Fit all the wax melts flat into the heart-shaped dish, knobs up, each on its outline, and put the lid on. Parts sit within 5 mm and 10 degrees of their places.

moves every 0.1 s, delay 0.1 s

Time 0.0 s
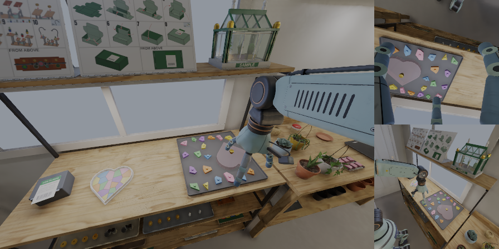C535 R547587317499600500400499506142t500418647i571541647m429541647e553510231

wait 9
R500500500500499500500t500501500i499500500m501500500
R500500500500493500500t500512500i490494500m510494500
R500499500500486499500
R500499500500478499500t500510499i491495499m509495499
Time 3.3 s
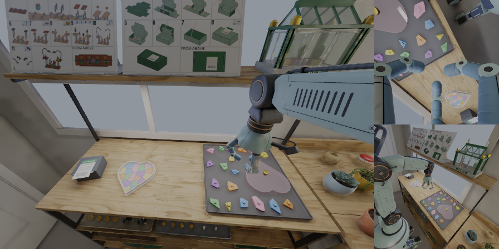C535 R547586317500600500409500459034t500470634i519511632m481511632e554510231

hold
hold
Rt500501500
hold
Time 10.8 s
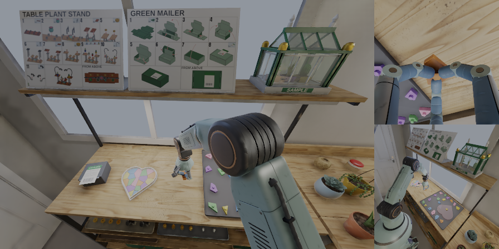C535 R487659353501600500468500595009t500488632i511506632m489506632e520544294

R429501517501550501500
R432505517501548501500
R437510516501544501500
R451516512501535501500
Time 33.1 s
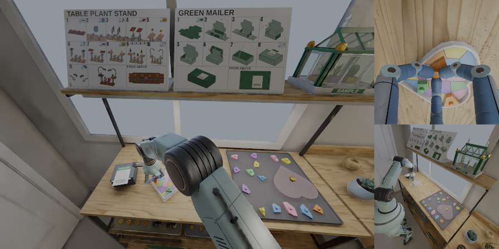C535 R452664349500600500551500586008t500486632i511506631m490505632e503556293

hold
Rt500506496i494495496
hold
hold
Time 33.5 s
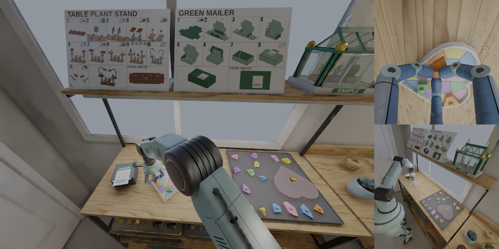C535 R452664349500600500551500586008t500486632i511506631m491505632e503556293

R500501500
R501503500
R502504501500501500500
R502505501
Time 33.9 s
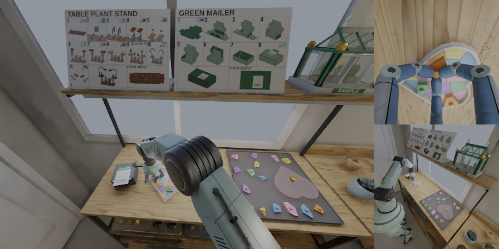C535 R453665349500600500551500586008t500486632i511506632m491505632e503557294

R501506500
R501506500
R500505500
R500505500
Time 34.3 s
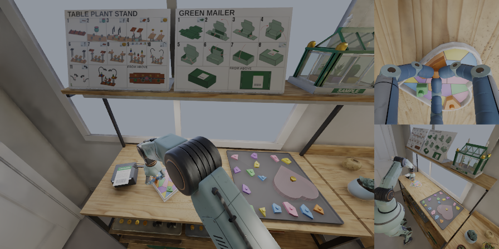C535 R453667349500600500552500586008t500486632i511506632m491505632e503558294

R500505500
R500505500
R500505500
R500505500m506494496
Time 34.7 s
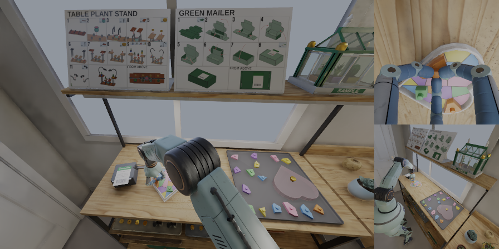C535 R453670349500600500552500586008t500486632i511506632m491505632e502559295

R500505500
R500506500
R500506500
R500505500
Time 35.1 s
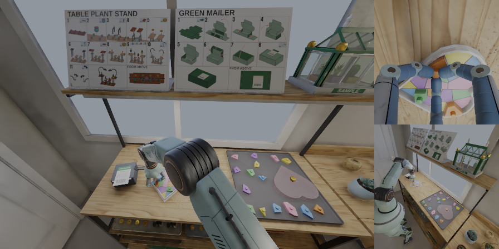C535 R453672349500600500552500586008t500486632i511506632m490505632e502561295

R500505500
R500505500
R500504500
hold
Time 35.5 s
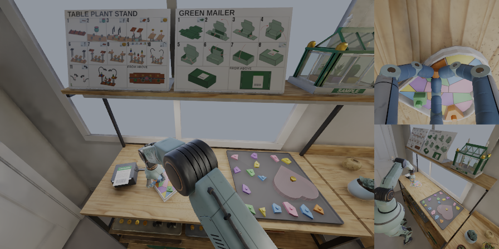C535 R453674349500600500552500586008t500486632i511506631m490505632e501562296

R500503500
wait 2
Rt500504497i496497498m504497497
R500502500t500501499i499499499m501499499
Rt500498500i501501500m499501500
R500501500t500496500i503502500m497502500
R500497500t500493501i506504501m492504501
R501490500t500490501i510506501m488507500
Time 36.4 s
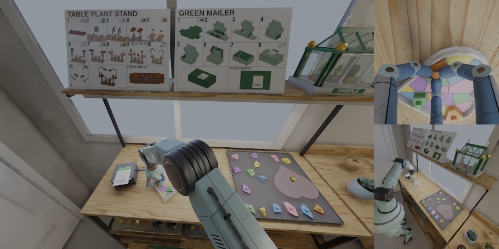C535 R453674349500600500552500586014t500483632i513507631m488506632e501561295

R505478499t500495501i507504501m492505500
R513470496
R528475492
R543485489
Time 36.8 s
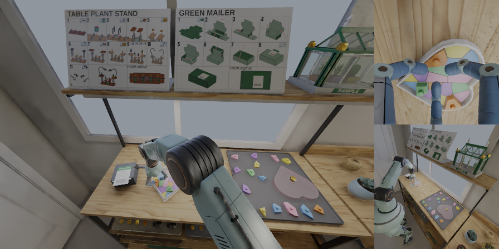C535 R457664348500600501552500586031t500476633i520512632m479511632e507551292

R555493485
R564497482499499499500
R567500481
R569500481
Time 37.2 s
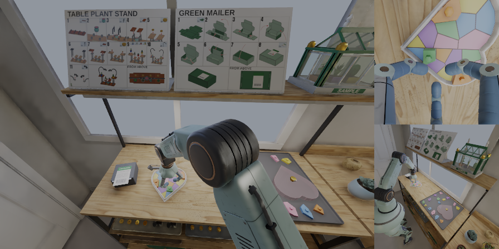C535 R482661341500600500551500586031t500476633i520512632m479512632e521538288

R569500481
R567500481499499500500
R568500481
R568500482500499499500
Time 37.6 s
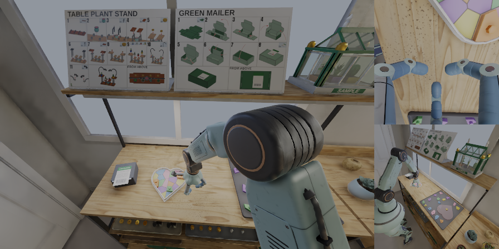C535 R513661333499600500550500586031t500476633i520512632m479512632e536529284

R568501482
R568501481
R568500481499499499500
R567500482
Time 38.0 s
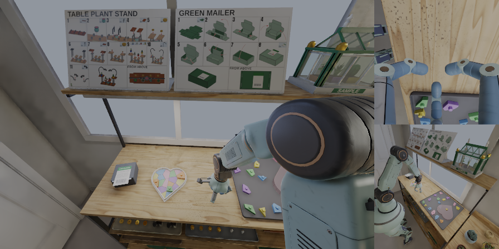C535 R543662325499600500549500587031t500476633i520512632m479512632e551524279

R566502483
R562505484
R549511488500499499500
R535516491
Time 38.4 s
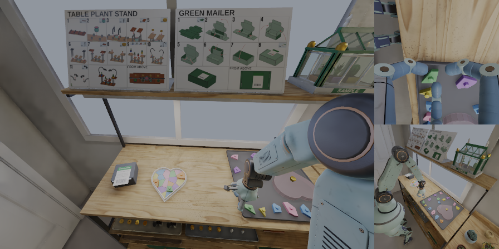C535 R570663318499600500549500587031t500476633i520512632m479512632e563524278

R519513496
R508508499
R502504500
hold
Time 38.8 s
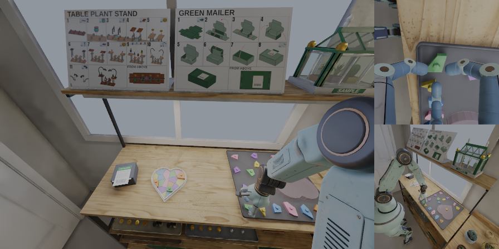C535 R577668316500600500548500588031t500476633i520512632m479512632e566526281

hold
R500504500500501500500t500505500i496498500m504498500
R501508500
R501511500t500505500i496498500m504498500
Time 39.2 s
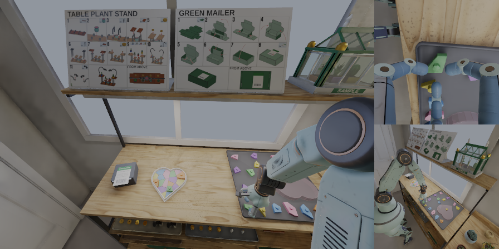C535 R577669316500600500549500587027t500479633i519511633m481511632e567527282

R500513500t500504500i496498500m504498500
R500512499t500503500i496498500m504498500
R500508500t500504500i496497500m504498500
R500505500t500504500i496497500m504498500
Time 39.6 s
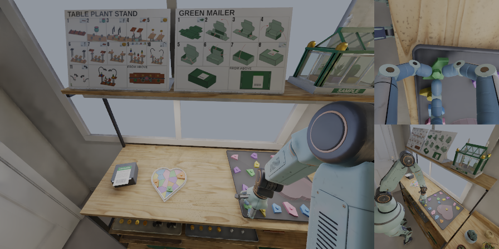C535 R578674316500600500549500587017t500484633i514508633m485508632e568530286

R500502500t500499500i496498500m504498500
Rt500500499i500500501m500499500
Rt500502498i497498498m503498498
Rt500504498i495498497m505498497
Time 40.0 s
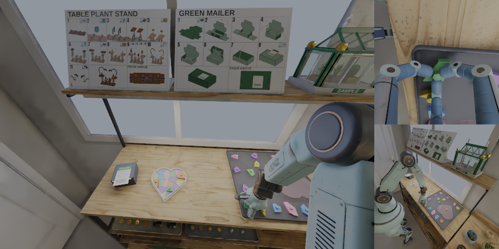C535 R578675316500600500549500587013t500484632i512506632m487507632e568530286

Rt500505498i494497497m506497497
Ri494497496m506496496
Rt500504498i494497496m507497496
R500500500i493497496
R500496500t500504498i492497496m508497496
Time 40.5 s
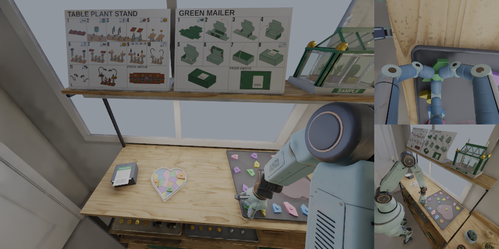C535 R578675316500600500549500587009t500487631i511505631m488506631e568530286

R499490500
R494477501500498500500i492497495m508497495
R487467503500495500500
R474469508500488500500
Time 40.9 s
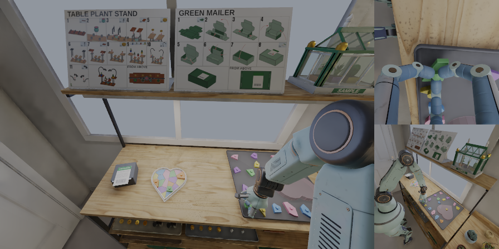C535 R576668316500600500547500588009t500488631i511505631m488506631e564525279

R460476512499482500500
R449487516499477500500
R440495518500472500500
R436500519500470501500
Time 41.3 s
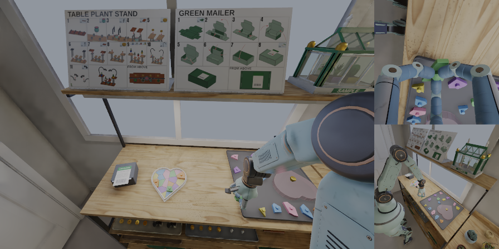C535 R557659322501600500519500598009t500488631i511505631m488506631e553522276

R436501519500470501500
R435501519500470501500
R435501519500470501500
R435501520500470501500
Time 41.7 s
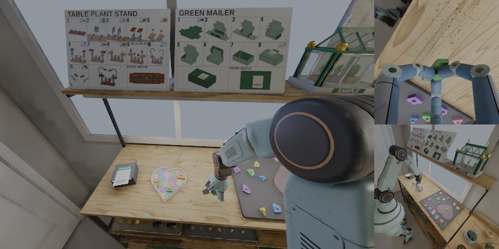C535 R528659330501600500474500597009t500488631i511505631m488506631e540526281

R435501520500471501500
R435500520500470501500
R435500519500470501500
R435501519500470501500
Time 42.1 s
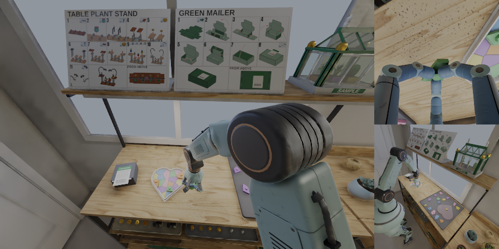C535 R500659338501600500434501575009t500488631i511505631m488506631e527533286

R436502519500471501500
R439504519500472501500
R443509517500474501500
R455516514500479501500
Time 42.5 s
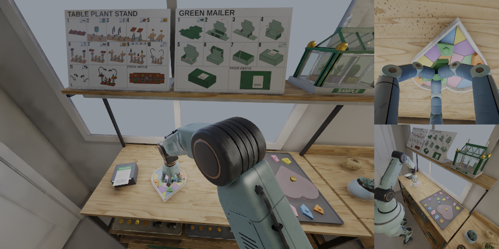C535 R472660346501600500409501540009t500488631i511505631m488506631e512546291

R469520510500485501500
R483516506501492501500
R494510503501497501500
R499504501
